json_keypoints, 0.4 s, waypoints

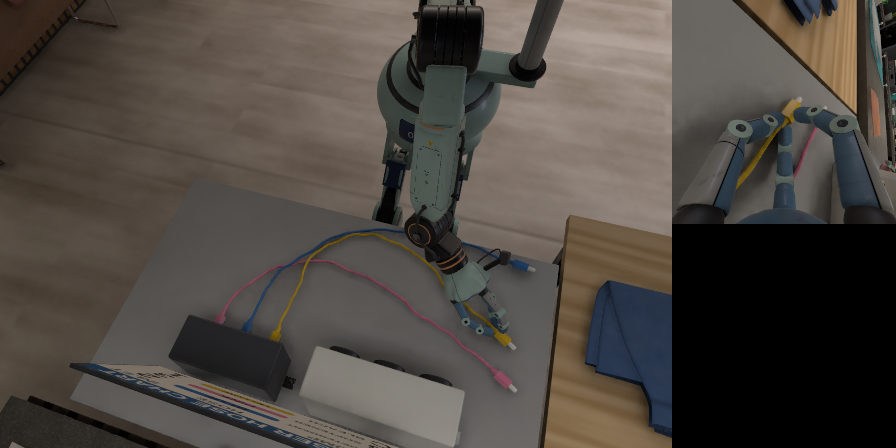R 559 243 870, 44 68 -58, 89 -23 40, 13, tips 0 -8 148, 19 11 146, -12 8 149. Base. Camera 966 104 1864, -48 -21 -85, -30 95 -7
{"arm": {"points": [505.7, 161.1, 939.5, 543.8, 246.9, 863.0, 573.3, 239.2, 876.3], "thumb": [0.0, -8.4, 147.6], "index": [18.6, 10.6, 146.2], "middle": [-11.6, 8.2, 148.5]}, "base": [0.0, 0.0, 0.000]}

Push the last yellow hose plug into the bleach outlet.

{"arm": {"points": [505.6, 161.2, 939.4, 549.7, 245.4, 865.5, 567.4, 240.8, 873.5], "thumb": [0.0, -3.3, 142.4], "index": [18.8, 9.7, 146.1], "middle": [-0.3, -3.9, 144.9]}}
